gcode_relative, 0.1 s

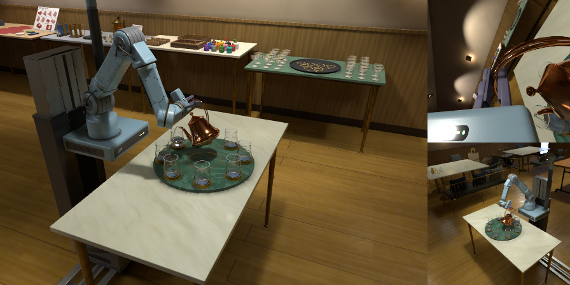R 503 103 279, 15 99 6, 58 -4 -81, 11. Base. Camera 1141 -1176 827, -34 81 -47, 92 39 0

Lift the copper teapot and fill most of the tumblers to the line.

G91 G1 X0.0 Y0.0 Z0.0 A0.0 B0.0 C0.0 S0.0
